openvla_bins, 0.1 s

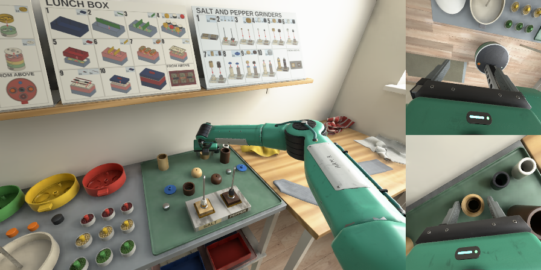R 11 99 906, -1 50 87, 100 -3 2, 66. L -460 186 140, 0 87 50, 93 -19 32, 110. Base. Head -22 30. Camera 567, 0 -86 -50

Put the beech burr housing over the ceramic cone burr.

128 128 128 128 128 128 60 128 128 128 128 128 128 255 128 128 128 128 128
